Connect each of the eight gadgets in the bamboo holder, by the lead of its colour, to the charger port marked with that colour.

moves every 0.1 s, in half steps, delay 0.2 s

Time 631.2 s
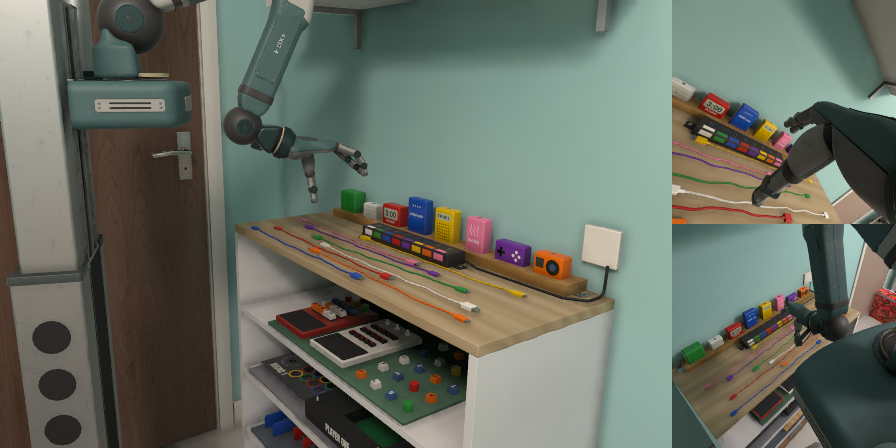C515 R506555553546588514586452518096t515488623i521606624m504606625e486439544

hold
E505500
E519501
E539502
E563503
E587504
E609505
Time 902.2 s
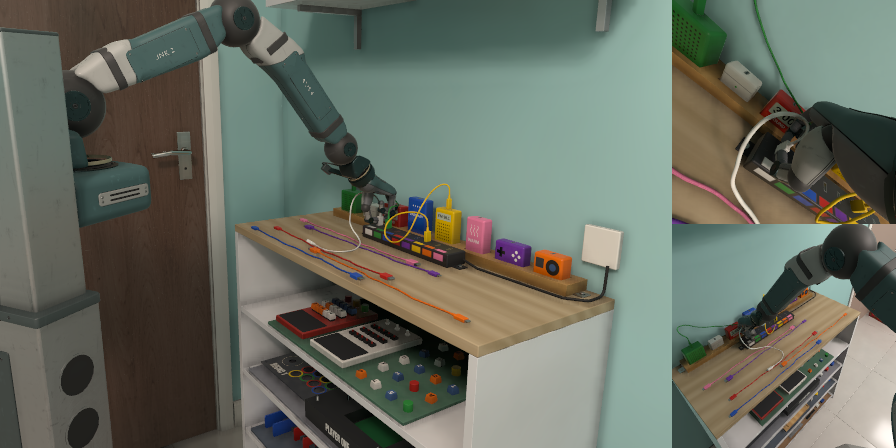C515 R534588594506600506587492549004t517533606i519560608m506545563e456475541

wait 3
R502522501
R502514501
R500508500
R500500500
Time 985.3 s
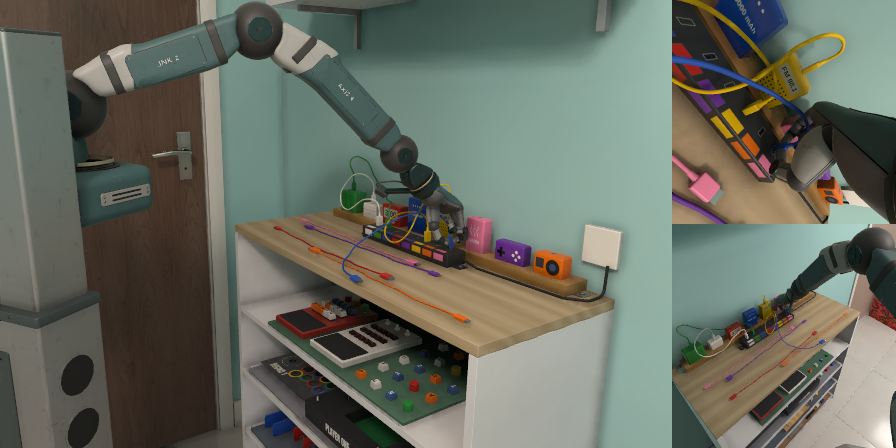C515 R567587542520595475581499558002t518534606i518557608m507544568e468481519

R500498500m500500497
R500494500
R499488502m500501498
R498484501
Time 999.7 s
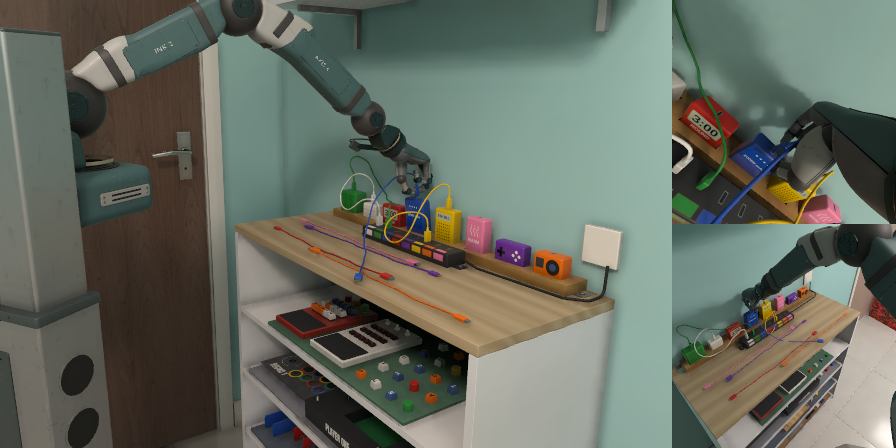C515 R555568584521598502583482553001t517535607i519557609m507546563e458470534

hold
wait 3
R498512499
R498514499
R498516499
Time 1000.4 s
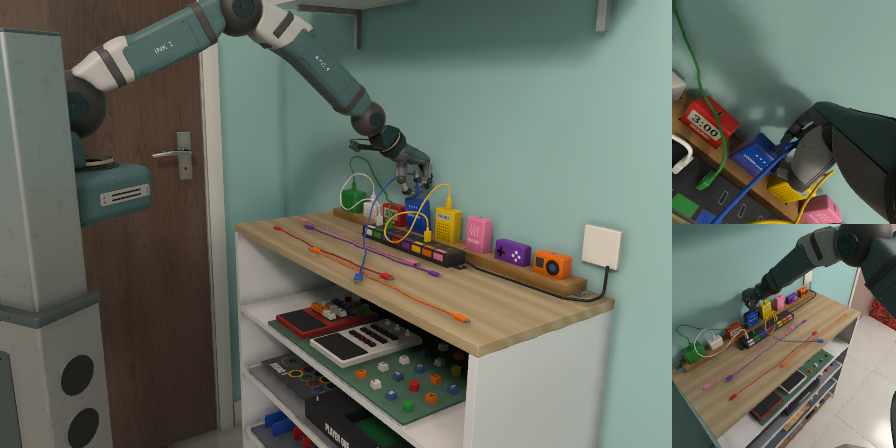C515 R555568584521598502583481552001t517535606i519557609m507546563e458470534

R498520499499500502500
R498522499
R498522499
hold
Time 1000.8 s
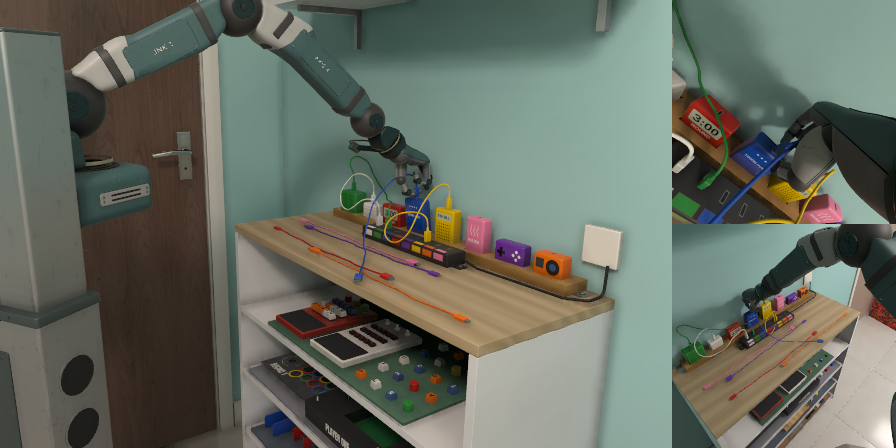C515 R555568584521598502583481552001t517535606i519557609m507546563e458470534

hold
hold
hold
hold
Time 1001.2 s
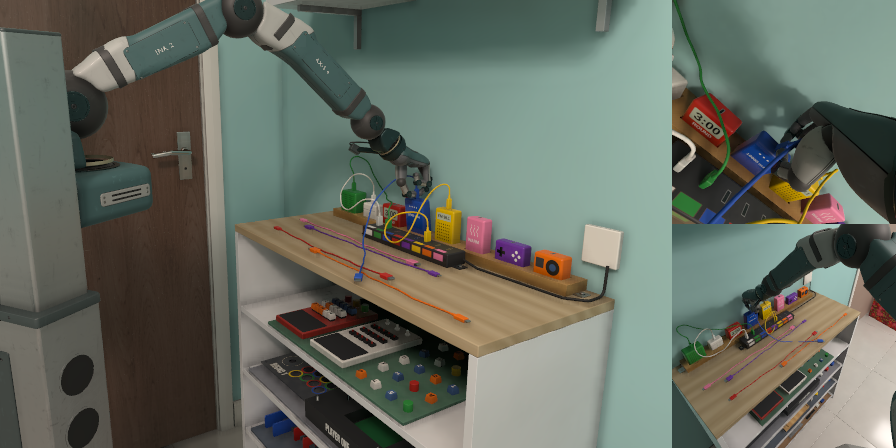C515 R554569584521598502583481552001t517536606i519558610m507546563e458471534

hold
R499516498
R499518498
R499520498
R498522499
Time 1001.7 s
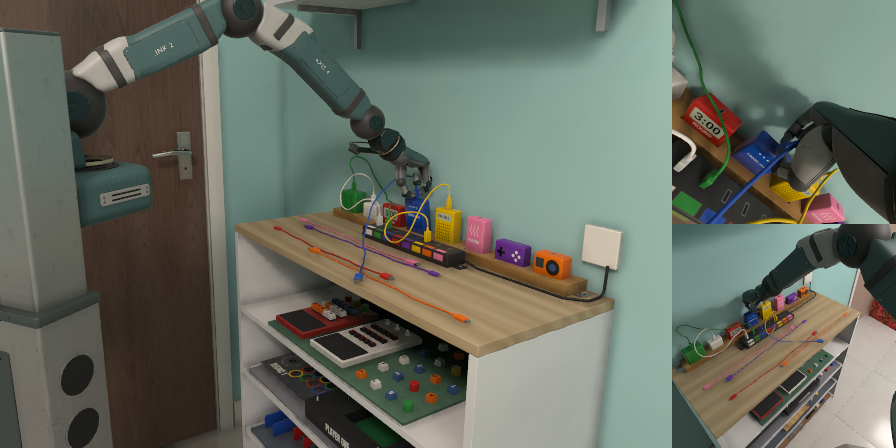C515 R554569584521598502583481552001t517536606i519558609m507546563e458471534

R498524499
R499526498
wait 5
R498520499
R500512500
R500506500
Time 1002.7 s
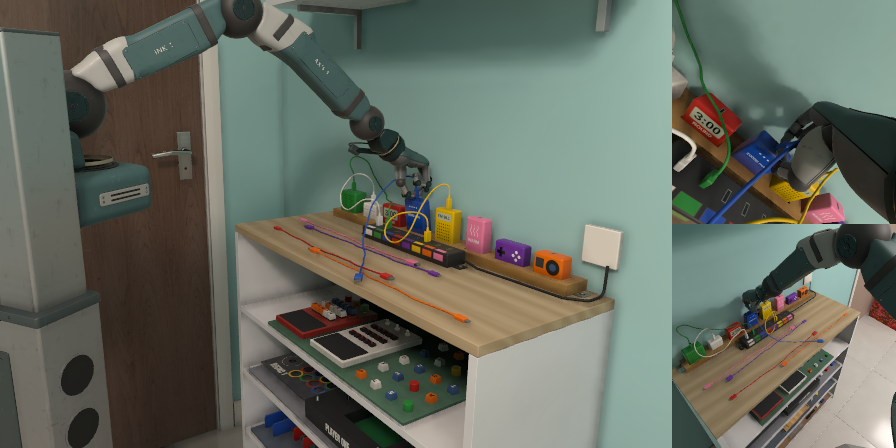C515 R554569584521598502583481552001t517536606i519558609m507546563e458471534

R500500500
hold
Ri507473477
Rt504524483i506475480
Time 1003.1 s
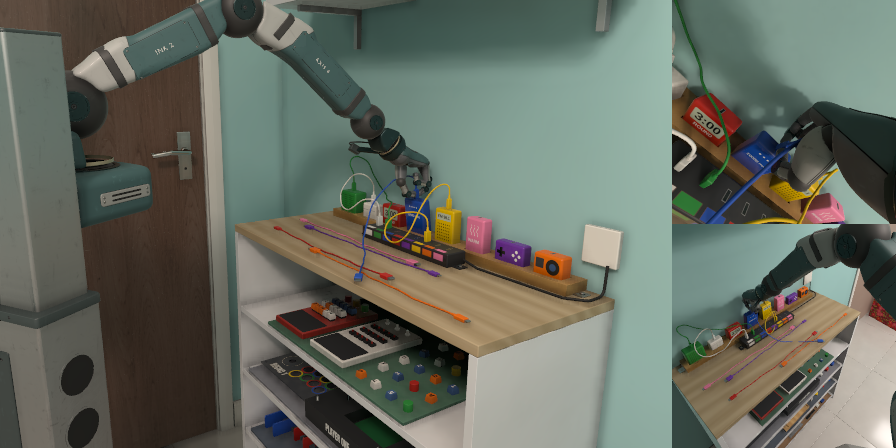C515 R554569584520598501583482552001t517536606i519558610m507546563e458470534

hold
hold
Rt502514492i503485491
R499500498t501500500i500499500
Rt500498500i500502500
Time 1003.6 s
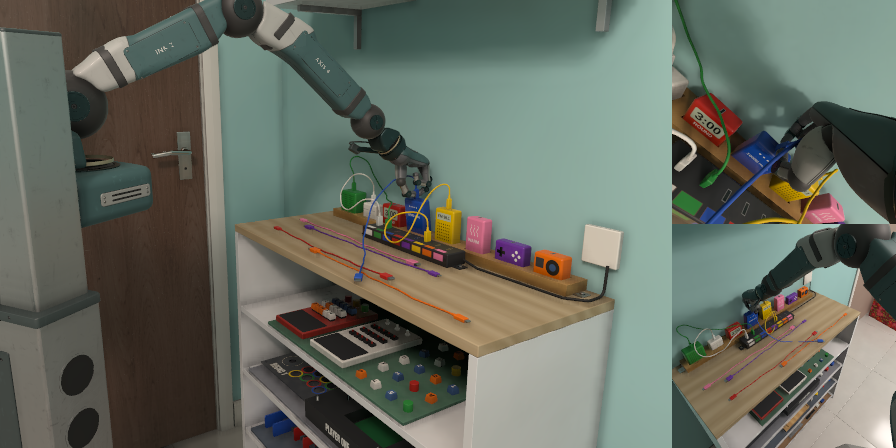C515 R554569584520598501583482552001t517536606i518558610m507546563e458470534

Rt500495501i499504500
Ri499504500
Rt500498500
Ri500501499
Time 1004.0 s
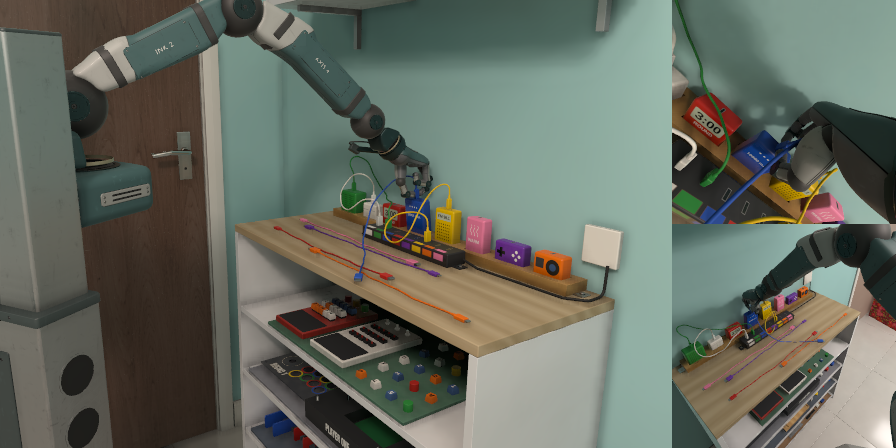C515 R554569584520598501583482552007t517532607i518562610m507546563e458470534

hold
hold
R500490500
R500482500
R500478500
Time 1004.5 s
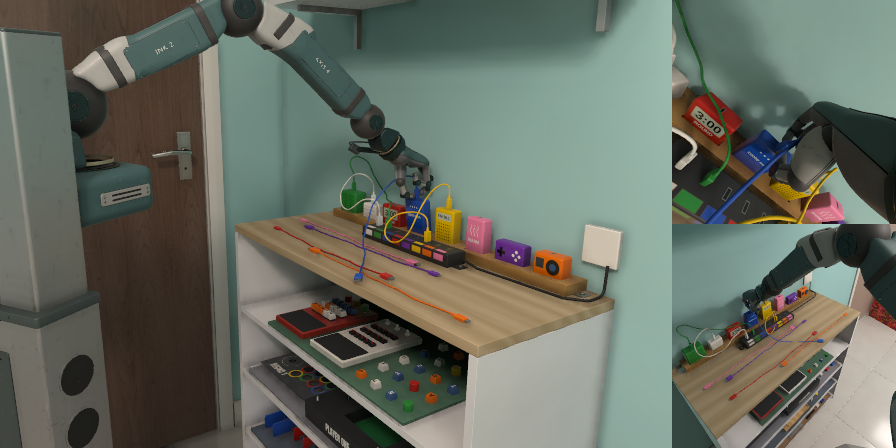C515 R554569584520598501583482552007t517532607i518563609m507546563e458470533

R501478498
R505480489498500499500
R508482479498502499500i500501500m500500501
R506482471498502499500m500499503
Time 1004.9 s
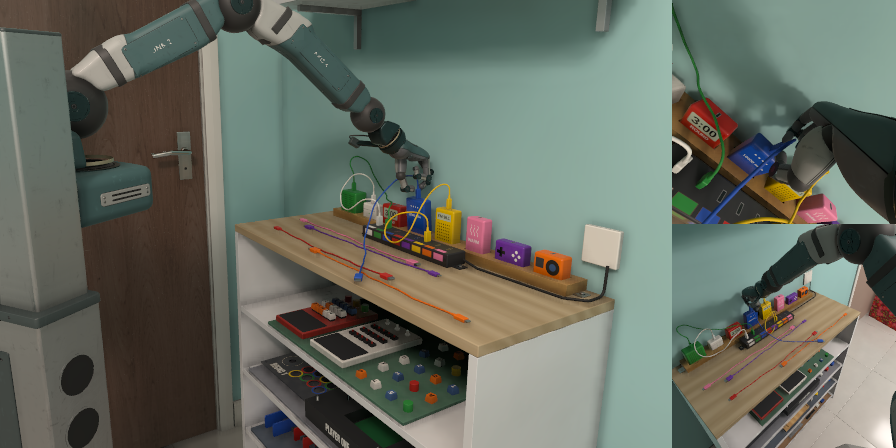C515 R554564584520598501583482552007t517532607i518563609m507546563e457467532

R501482465496502499500i500500499m500499505
R487478463t500501500i500499499m500500506
R477474464498502499500i500498499m500500506
R482482476m500500505
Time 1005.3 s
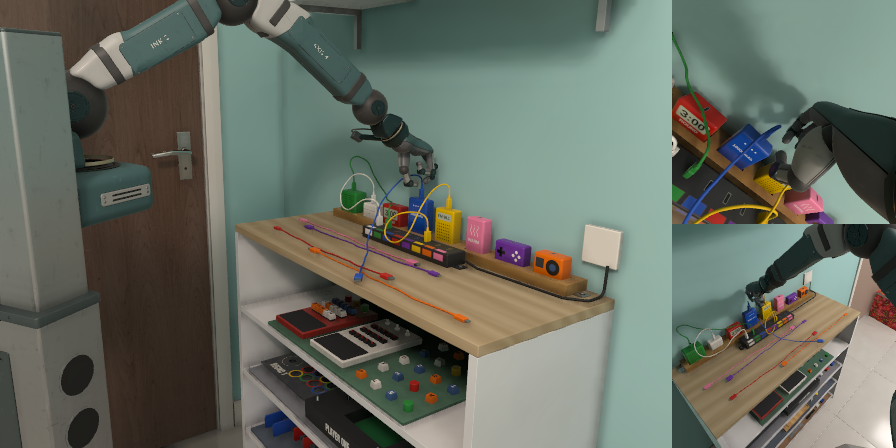C515 R555560577521598499584483552007t517532606i518563608m507545566e455463529

Rm500499504
Rm500499503
R502500501
hold
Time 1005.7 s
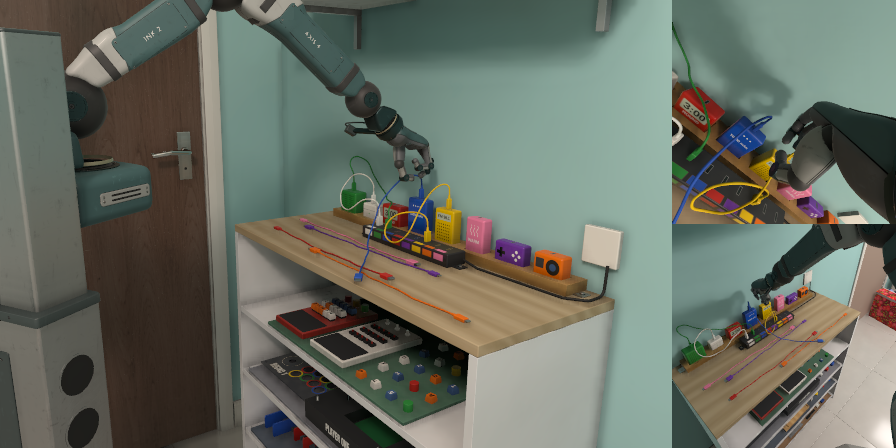C515 R552558573521598498584483551005t517533606i518562608m507544572e453460527

hold
hold
R467492470504506501500t500496500i499503500
R434484440509514505500
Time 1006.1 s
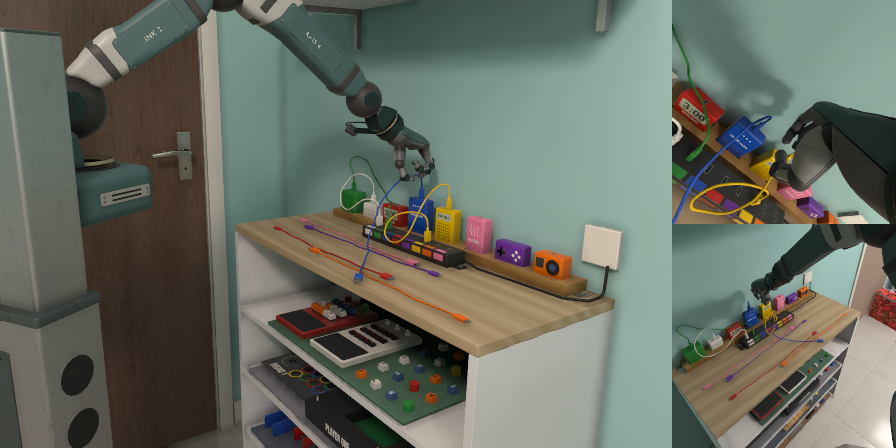C515 R552558573521598498584483551005t517533606i518562608m507544574e453460527

R423486420510520507500
R431498414510522507500i500501500
R444516412510524507500
R452526406510528507500
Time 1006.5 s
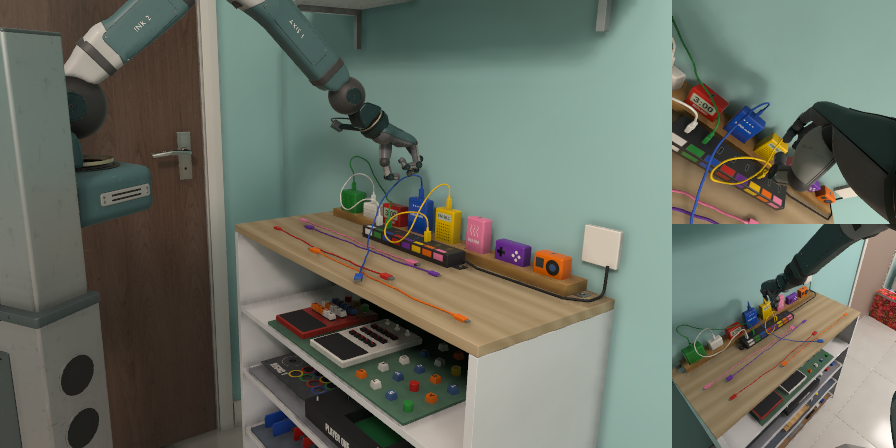C515 R539555561518598502590482540010t517529606i517565608m507544574e444448520

R455530402510528507500
R459534401510528507500
R460538404511530505500
R463542409511528505500
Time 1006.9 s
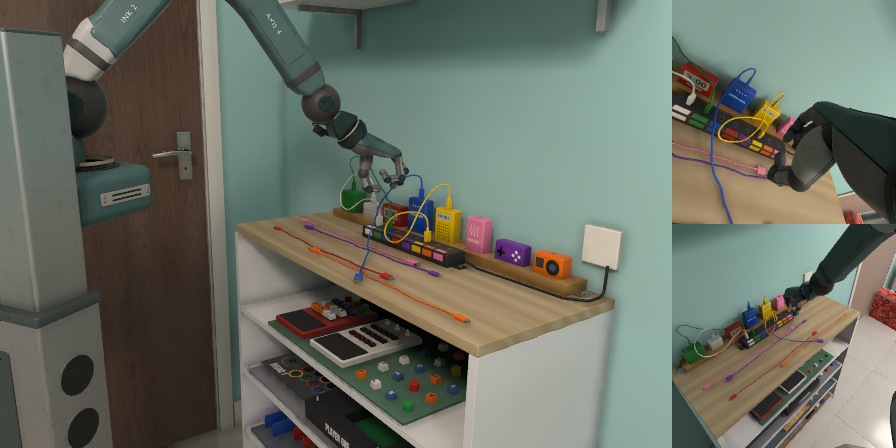C515 R529561541515599507597484521010t517529606i518565608m507544574e441444513

R465548416509526505500
R469554425509524505500
R472558436510524503500
R474560443510522503500
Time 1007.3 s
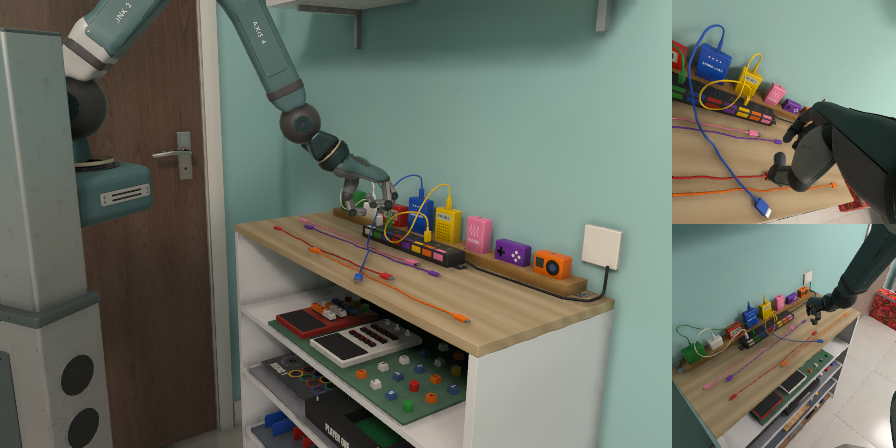C515 R521570523514598513599486499010t517529606i518565608m507544574e444446507

R475562447508520502500
R476560452508518502500
R486536469504512501500
R496512486
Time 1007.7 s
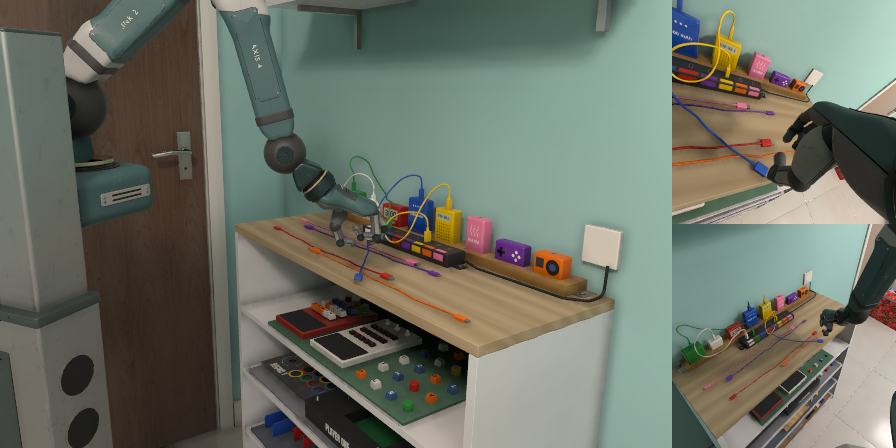C515 R515583512514597517598489482010t517529606i518565608m507544574e452453503

hold
hold
hold
R504518514496492501500
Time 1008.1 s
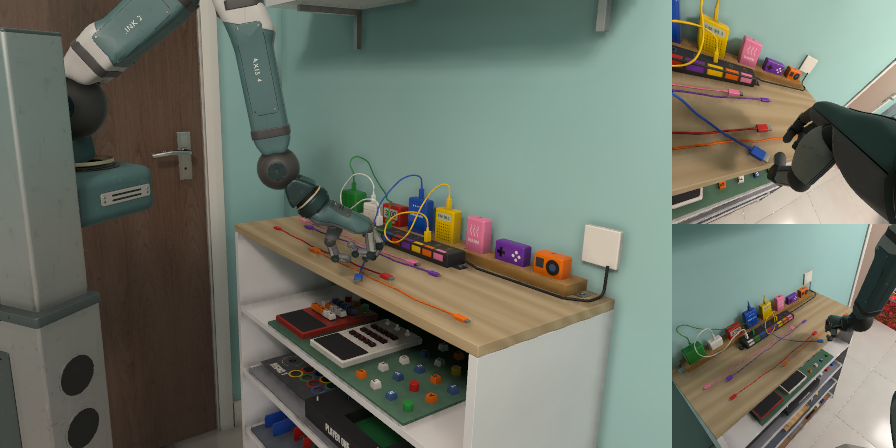C515 R514586509515597518597489478010t517529606i518565608m507544574e453454502

R509534527491486502500
R511540528491484502500
R509534521493488502500
R503524513
